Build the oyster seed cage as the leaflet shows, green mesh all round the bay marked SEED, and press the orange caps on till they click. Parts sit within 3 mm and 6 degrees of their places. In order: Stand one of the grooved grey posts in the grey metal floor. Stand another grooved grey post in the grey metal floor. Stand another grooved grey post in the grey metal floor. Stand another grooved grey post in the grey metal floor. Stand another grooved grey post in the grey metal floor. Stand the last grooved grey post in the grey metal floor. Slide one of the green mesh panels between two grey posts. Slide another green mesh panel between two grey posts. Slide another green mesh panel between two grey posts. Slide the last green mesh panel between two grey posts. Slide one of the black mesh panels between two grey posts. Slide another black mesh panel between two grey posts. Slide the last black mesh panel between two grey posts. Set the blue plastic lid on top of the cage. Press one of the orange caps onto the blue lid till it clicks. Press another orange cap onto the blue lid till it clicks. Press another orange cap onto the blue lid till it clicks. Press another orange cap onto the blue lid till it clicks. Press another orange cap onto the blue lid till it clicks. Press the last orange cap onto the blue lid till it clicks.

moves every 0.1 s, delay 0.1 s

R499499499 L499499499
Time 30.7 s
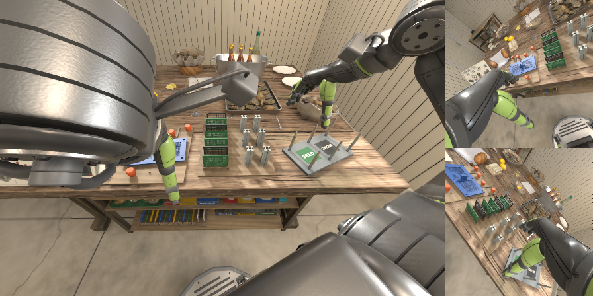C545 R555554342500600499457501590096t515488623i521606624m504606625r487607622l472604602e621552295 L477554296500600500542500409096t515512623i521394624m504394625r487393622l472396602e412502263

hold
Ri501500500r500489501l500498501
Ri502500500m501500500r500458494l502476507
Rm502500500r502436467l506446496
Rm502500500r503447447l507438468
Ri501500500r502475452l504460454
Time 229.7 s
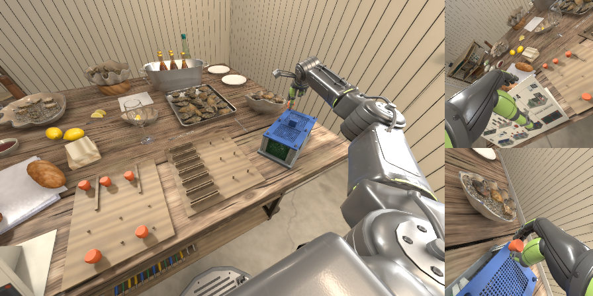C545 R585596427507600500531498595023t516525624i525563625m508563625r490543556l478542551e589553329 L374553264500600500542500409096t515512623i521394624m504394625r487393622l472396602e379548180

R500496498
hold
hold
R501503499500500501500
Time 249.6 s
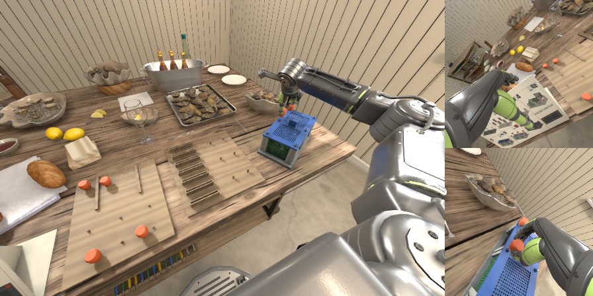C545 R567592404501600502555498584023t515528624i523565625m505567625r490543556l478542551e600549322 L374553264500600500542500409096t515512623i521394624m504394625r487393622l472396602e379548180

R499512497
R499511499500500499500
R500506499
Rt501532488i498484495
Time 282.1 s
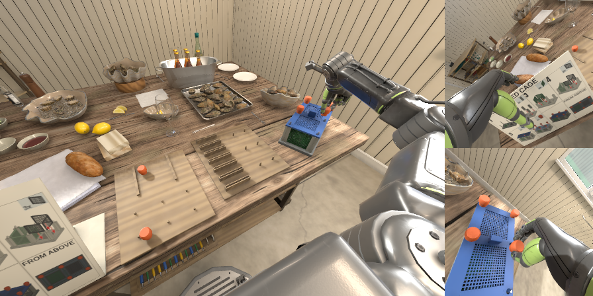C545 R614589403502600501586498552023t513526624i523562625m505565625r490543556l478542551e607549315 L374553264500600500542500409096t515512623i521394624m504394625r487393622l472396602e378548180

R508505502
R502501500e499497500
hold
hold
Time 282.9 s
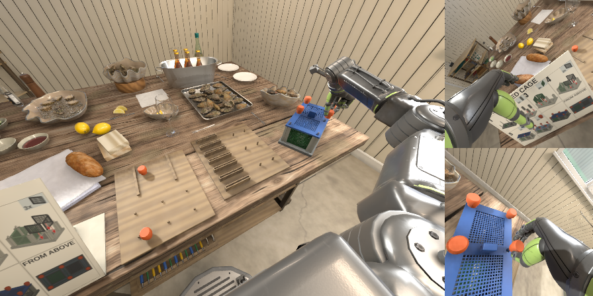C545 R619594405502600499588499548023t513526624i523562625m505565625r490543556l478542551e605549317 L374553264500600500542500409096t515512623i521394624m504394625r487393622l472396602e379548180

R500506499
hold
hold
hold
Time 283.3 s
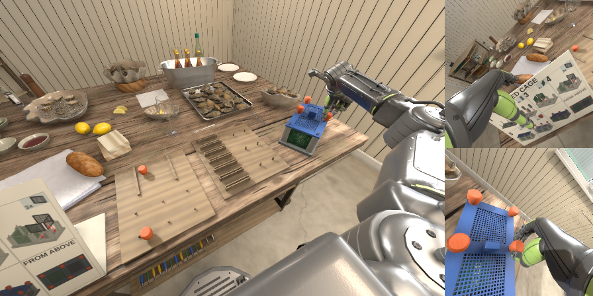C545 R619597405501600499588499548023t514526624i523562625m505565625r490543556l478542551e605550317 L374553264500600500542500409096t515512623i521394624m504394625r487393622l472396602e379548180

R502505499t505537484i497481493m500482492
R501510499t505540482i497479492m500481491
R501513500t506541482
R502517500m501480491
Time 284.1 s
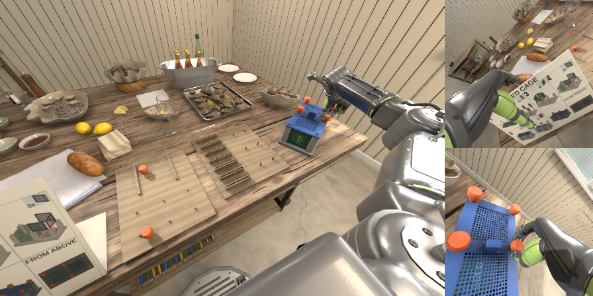C544 R620599406501600501588499548022t516526624i527561625m508565625r490543556l478542551e606551319 L374553264500600501542500409096t515512623i521394624m504394625r487393622l472396602e379549182

R502506501
R502498501t503531488i495485494m499485494
R502496501t501511497i498495498m500495498
R501495500t500499500i500502500m500501500
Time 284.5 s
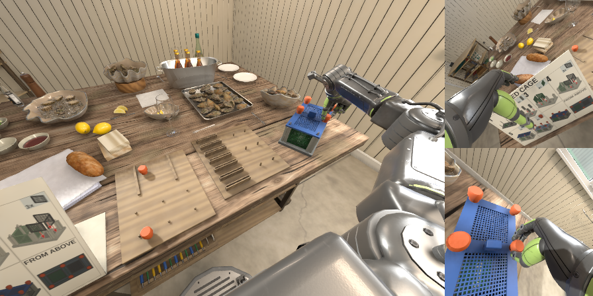C545 R620599405501600499588500548022t515525624i527560625m507565625r490543556l478542551e605551318 L374553264500600500542500409096t515512623i521394624m504394625r487393622l472396602e379548181

R501494500t500498500i501504500m500503500
R501492500t500497500i501506500m500505500
R500486499t500496499i499512500m500509500r500498504l501498502
R499480499t500497500m500506501r500499504l501497504
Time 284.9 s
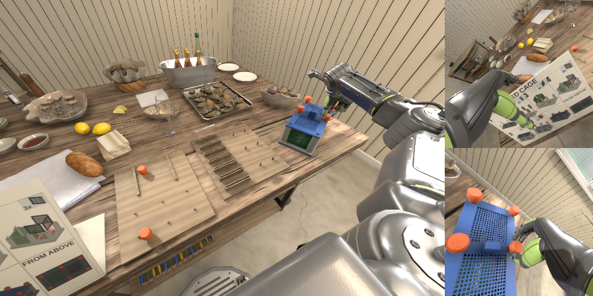C545 R620598405502600499588499548030t515521624i528564625m507567625r490543556l478542551e605550317 L374553264500600500542500409096t515512623i521394624m504394625r487393622l472396602e379548180

R494477497500498500500t500499500i497506500r500498507l500499504
R487478495500496500500t500501500l500499503
R475485490500493500500t500502500i498500500r500500504
R463494485499489500500r500500502l500500502
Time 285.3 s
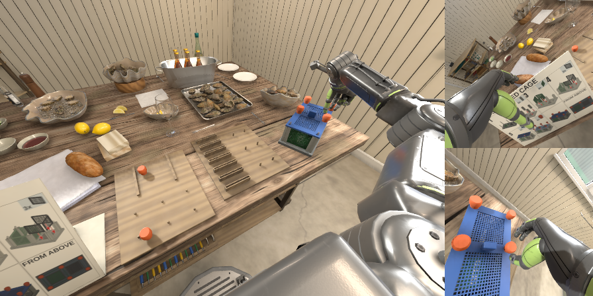C545 R617589404502600499586499550039t515519624i525573625m507573626r490541562l478540555e606549316 L374553264500600500542500409096t515512623i521394624m504394625r487393622l472396602e379548180

R456498481499486500500r500500502l500500502
R451499480500485500500r500500502
R450500480500485501500l500500502e506498491
R450500480499485501500r500500501
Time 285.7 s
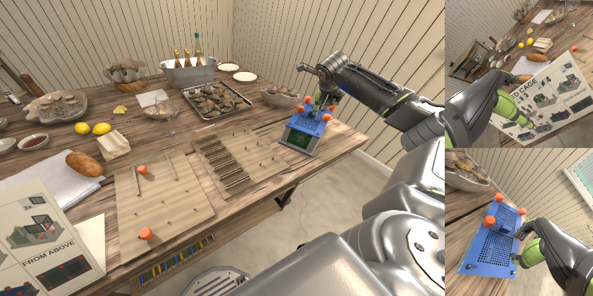C545 R599587396502600499575499566038t515520624i524573625m507573626r490541565l478539557e611549311 L374553264500600500542500409096t515512623i521394624m504394625r487393622l472396602e379548180

R450500480499485501500
R450500480500485501500l501500501
R450500479500485500500
R450500479499485500500
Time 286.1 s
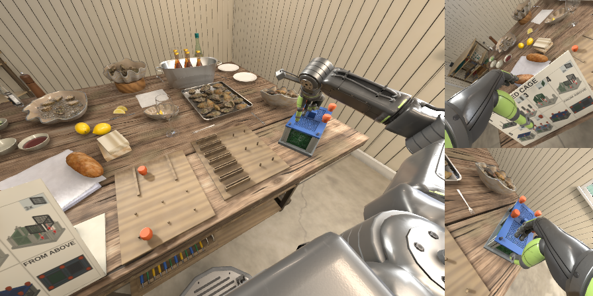C545 R577588387502600500558499582038t515520624i524573625m507573626r490541566l478540559e612549310 L374554264500600500542500409096t515512623i521394624m504394625r487393622l472396602e379549180

R450499480499484501500e492496509 Le500501500
R450499480499484501500
R450499480500485501500
R451500480500485501500
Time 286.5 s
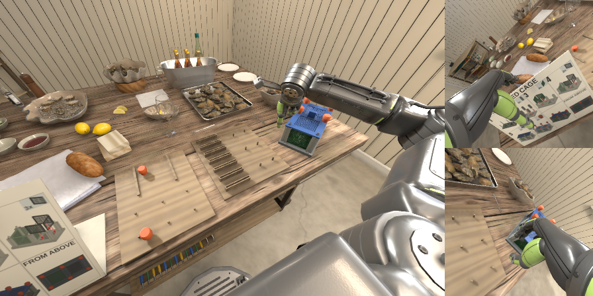C545 R555588378502600500537500593038t515520624i524573625m507573626r490541566l479540559e608548314 L374553264500600500542500409096t515512623i521394624m504394625r487393622l472396602e379549180

R451500480500485500500
R450499480500485500500e479494518
R450499480499485500500
R451499479499485501500
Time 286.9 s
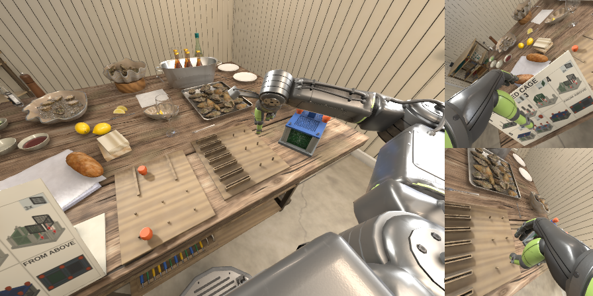C545 R533588369502600500515499599038t515520624i524573625m507573626r490541566l479540559e601547321 L374553264500600500542500409096t515512623i521394624m504394625r487393622l472396602e379549180

R452499478500485501500
R453500476500485500500
R454500474500485500500e472495516
R455499472500484501500
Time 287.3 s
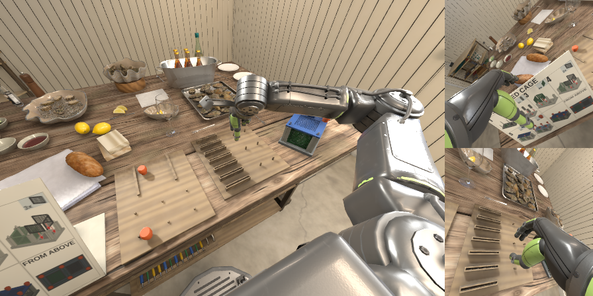C545 R511587359502600500492500600038t515520624i524573625m507573626r490541566l479540559e589546329 L374553264500600500542500409096t515512623i521394624m504394625r487393622l472396602e379548180

R457499470500484501500
R458499468499485501500t500499501i500501501m499501500
R460500465499485500500
R462499464500485500500t500499500i500501500m500502500
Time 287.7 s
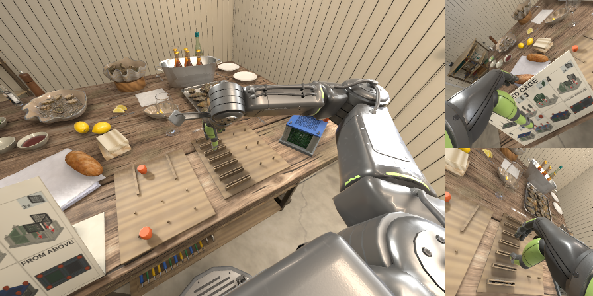C545 R492586346501600500468500595038t515520624i524573625m507573626r490541566l479540559e575543335 L374552264500600500542500409096t515512623i521394624m504394625r487393622l472396602e379548181

R464499462500485501500e464495507
R466500460500485501500t500499500i500502500e463494505
R468500459500485501500
R469500458499485500500t500498500m500501500
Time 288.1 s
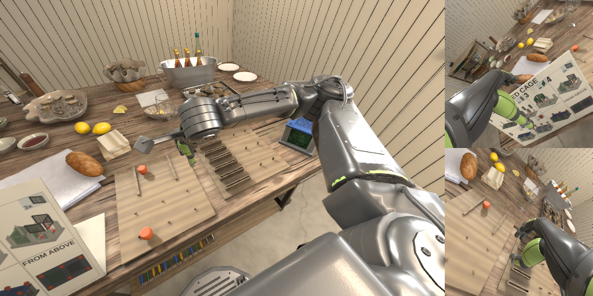C545 R475587329501600500447500585041t515519624i524575625m507575626r490541566l479540559e558542339 L374553264500600500542500409096t515512623i521394624m504394625r487393622l472396602e379548180

R469499457500485500500
R469499457500486501500t500498500i500501500m500502500
R470501458499486501500e459498494
R471505459499486500500i500502500e460498492
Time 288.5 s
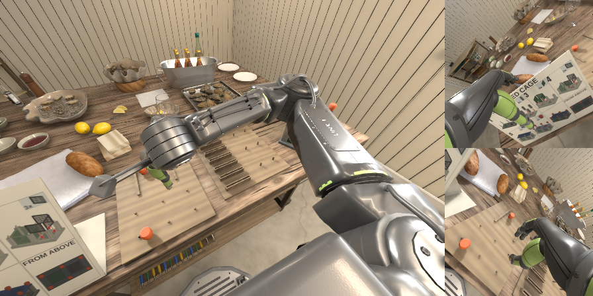C545 R461587311501600501430500571044t515517624i524576626m507576626r490541566l479540559e540542338 L374553264500600500542500409096t515512623i521394624m504394625r487393622l472396602e379548180

R475512464500488500500
R479519470500490501500m500501500
R485526478500492501500
R491528486500495501500
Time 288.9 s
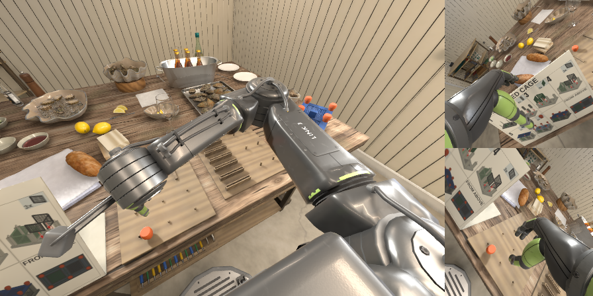C545 R450592295501600500418501557047t515516625i524578626m507578626r490541566l479540559e524544335 L374553264500600500542500409096t515512623i521394624m504394625r487393622l472396602e379548181

R497518493
hold
hold
R501499500
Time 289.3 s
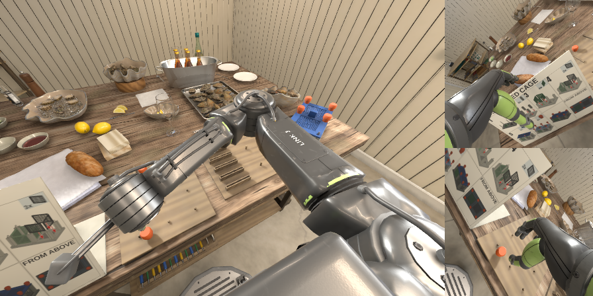C545 R447601291500600500415500553047t515516625i524578626m507578626r490541566l479540559e521549334 L374553264500600500542500409096t515512623i521394624m504394625r487393622l472396602e379548181

R501501500
R500513499500499500500
R500525499
R500526499
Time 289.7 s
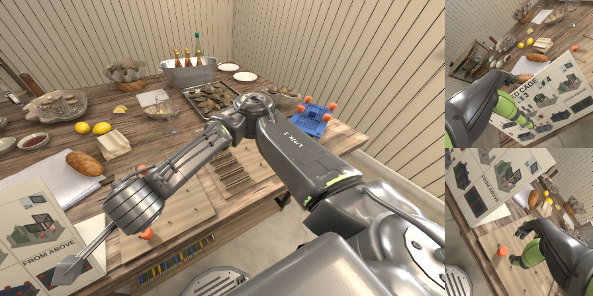C545 R446605291500600500415500553047t515516625i524578626m507578626r490541566l479540559e520551334 L374553264500600500542500409096t515512623i521394624m504394625r487393622l472396602e379548181

R501520500e499511499
R501511500e498502499
Re499500500
hold
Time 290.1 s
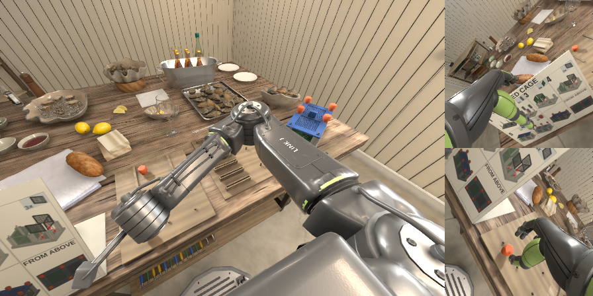C545 R446612290500600500415500553047t515516625i524578626m507578626r490541566l479540559e520555333 L374553264500600500542500409096t515512623i521394624m504394625r487393622l472396602e379548180

hold
R503505500
R503512500
R503518499
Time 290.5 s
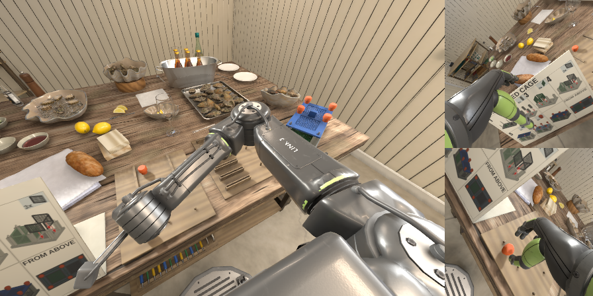C545 R447614290500600500415500553047t515516625i524578626m507578626r490541566l479540559e520556333 L374553264500600500542500409096t515512623i521394624m504394625r487393622l472396602e379548181

R503521499t500506500i499494500m500494500
R503519500
R502514500i500494500m500494500
R501507500t500505500i500493500m500494500
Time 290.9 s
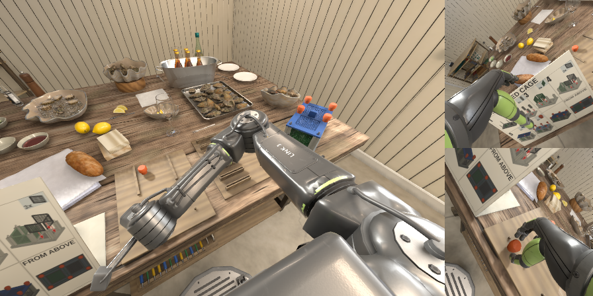C545 R448622290500600500415500553037t515521625i523573626m507573626r490541566l479540559e521562333 L374553264500600500542500409096t515512623i521394624m504394625r487393622l472396602e379548181

R501502500t500505500i500494500m500494500
Rt500505500i500493500m500494500
Rt500505500i500493500m500494500
Rt501506499i500496499m499497499
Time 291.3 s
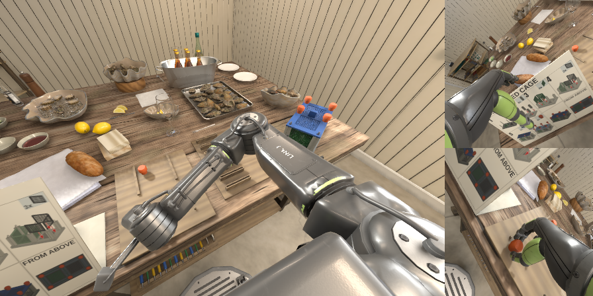C545 R448624290500600500415500553028t515524625i524566626m507567626r490541566l479540559e521563333 L374553264500600500542500409096t515512623i521394624m504394625r487393622l472396602e379548181

Rt502520494i499491497m499492496r500500498l500500498
Rt504532488i498486494m499487493r500500497
Rt504535486i497483494m499485493l500500497
Ri497482493m499483493r500500497
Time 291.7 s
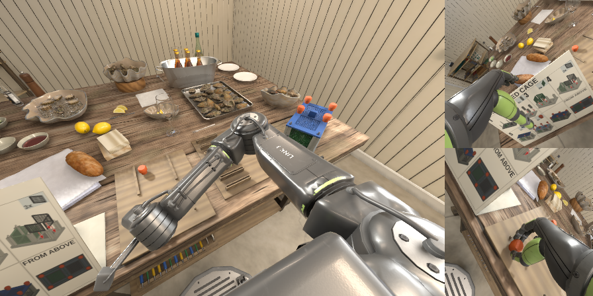C545 R448624290500600500415500553024t515527624i524565625m506566625r490541564l479540557e521563333 L374553264500600500542500409096t515512623i521394624m504394625r487393622l472396602e379548181

Ri497481494r500500497l501501498
Rl501501498
R500500500r499500497l501501498
hold
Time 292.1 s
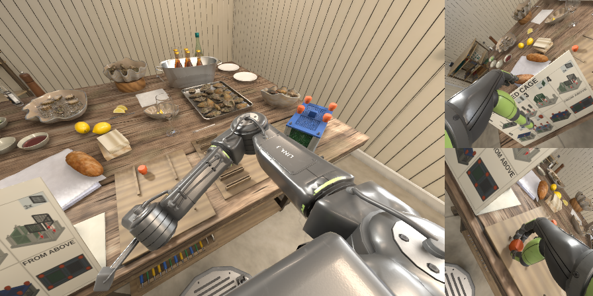C545 R448624290500600500415500553023t515527624i524565626m505566625r491541561l479540555e521563333 L374553264500600500542500409096t515512623i521394624m504394625r487393622l472396602e379548181

Rt503533487m501483493r500501497l500500498
hold
Rr500501498l500500498
R501495499
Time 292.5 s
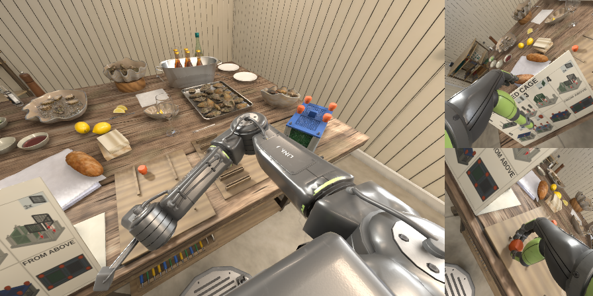C545 R447624290500600500415500553023t515527624i525565626m507566625r490541558l479541553e521563333 L374553264500600500542500409096t515512623i521394624m504394625r487393622l472396602e379548181

R501487499
R501476500r500501499l500501499e499484502
R502467500e499475503
R502458500
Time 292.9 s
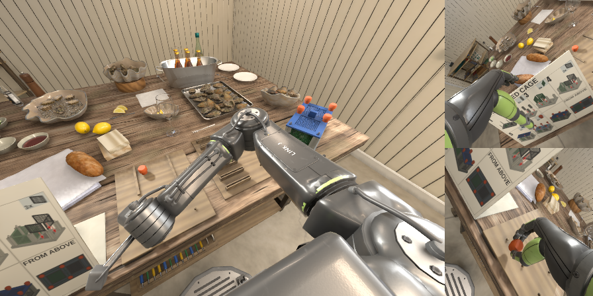C545 R447617290500600500415500553023t515527624i525565626m507566625r490542557l478541551e521561333 L374553264500600500542500409096t515512623i521394624m504394625r487393622l472396602e379548181

R501451500
R502450501
R504454503
R508463510
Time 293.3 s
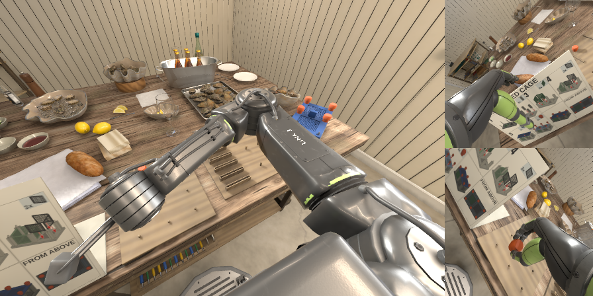C545 R448596291500600500415500553023t515527624i525565626m507566625r490542556l478542551e521548334 L374553264500600500542500409096t515512623i521394624m504394625r487393622l472396602e379548181

R514476521e525484507
R520488532
R526495540
R529499544
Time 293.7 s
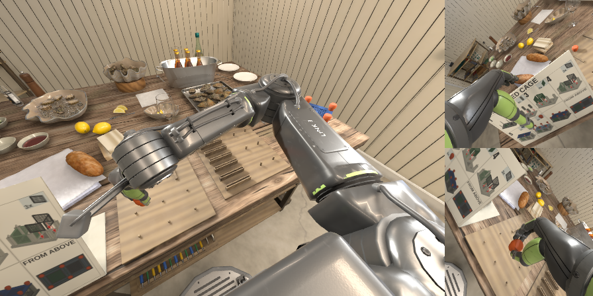C545 R454587302500600500415500552023t515527624i525565626m507566625r490542556l478542551e532542337 L374553264500600500542500409096t515512623i521394624m504394625r487393622l472396602e379548181

R530499544
R531499543
R533499541
R535499540e551504493
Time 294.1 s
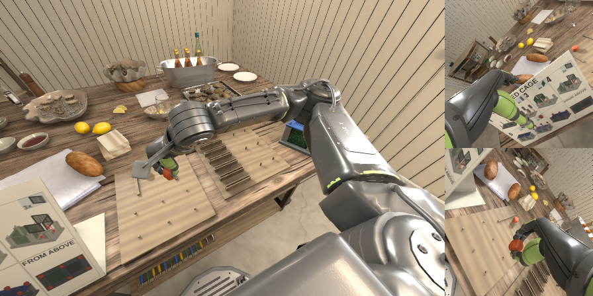C545 R467587321500600500415500552023t515527624i525565626m507566625r490542556l478542551e556545339 L374553264500600500542500409096t515512623i521394624m504394625r487393622l472396602e379548180

R537499539e547501489
R538500538
R540500536
R541499534
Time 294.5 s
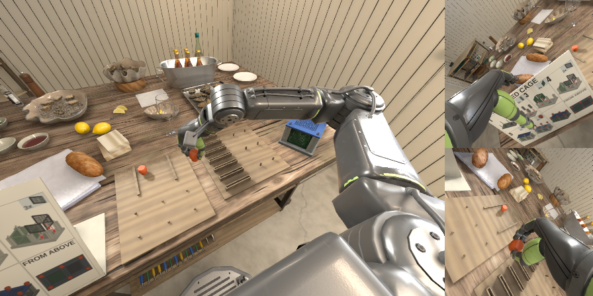C545 R485588340499600500415499552023t515527624i525565626m507566625r490542556l478542551e582548333 L374553264500600500542500409096t515512623i521394624m504394625r487393622l472396602e379548180

R543499533
R544499530
R545499529i496481492m499483493r499501499
R546500528
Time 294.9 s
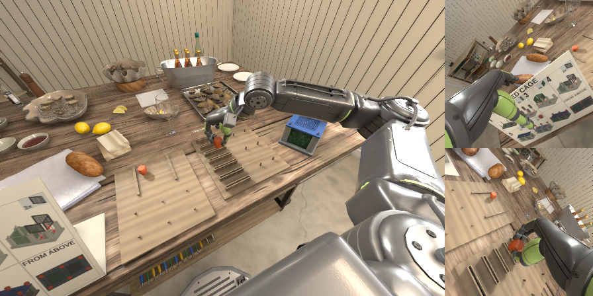C545 R501588352499600500415499553023t515527624i525565626m507566625r490542556l478542551e594549326 L374553264500600500542500409096t515512623i521394624m504394625r487393622l472396602e379548180

R546500527
R546499527
R545499527
R545500527
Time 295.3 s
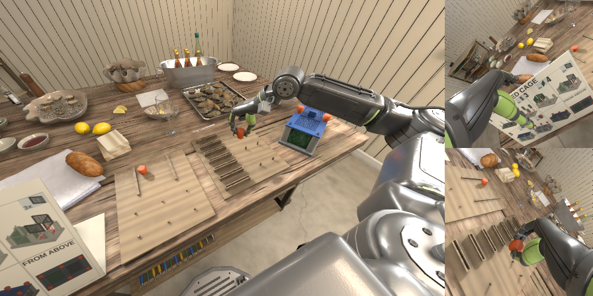C545 R521588364499600500415499553023t515527624i524565625m507566625r490543556l478542551e606550316 L374553264500600500542500409096t515512623i521394624m504394625r487393622l472396602e379548180

R546500526
R546500526
R546499527e506497493
R545500527e504497497
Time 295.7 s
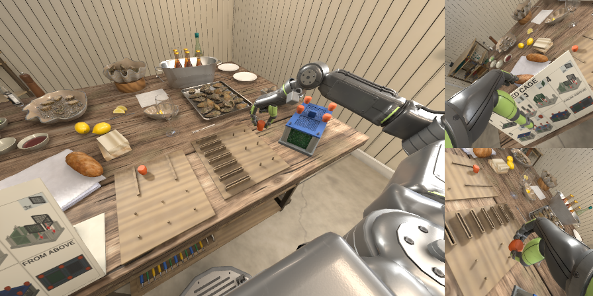C545 R541588376498600501415498553023t515527624i524565625m507566625r490543556l478542551e611551310 L374553264500600500542500409096t515512623i521394624m504394625r487393622l472396602e379549180

R545500527e501499500
R545500526e499501502
R543499525e496501506
R540501524e494501509
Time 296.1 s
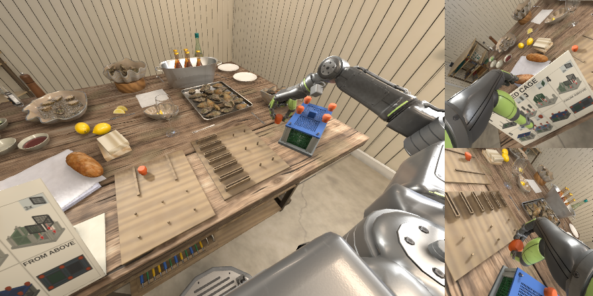C545 R561588388498600501415498553023t515527624i524565625m507566625r490543556l478542551e612551310 L374553264500600500542500409096t515512623i521394624m504394625r487393622l472396602e379549180

R537503522e492500511
R531505518e492500510
R521508512e493502508
R511507506e496502506
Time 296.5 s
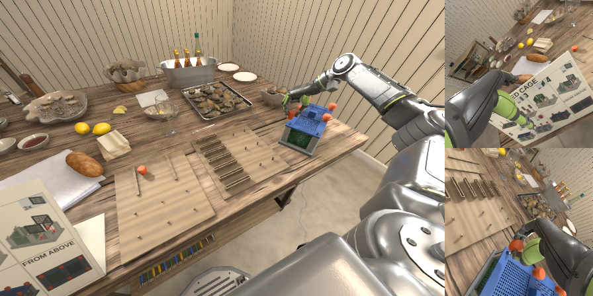C545 R576590397498600501415498553023t515527624i524565625m507566625r490543556l478542551e608551314 L374553264500600500542500409096t515512623i521394624m504394625r487393622l472396602e379548180

R504503502e499500503
hold
hold
hold
hold
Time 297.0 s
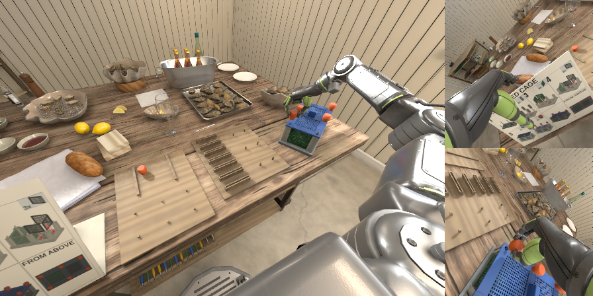C545 R578591399498600501415498553023t515527624i524565625m507566625r490543556l478542551e607551315 L374553264500600500542500409096t515512623i521394624m504394625r487393622l472396602e378548180

hold
R499499499
hold
R499499500
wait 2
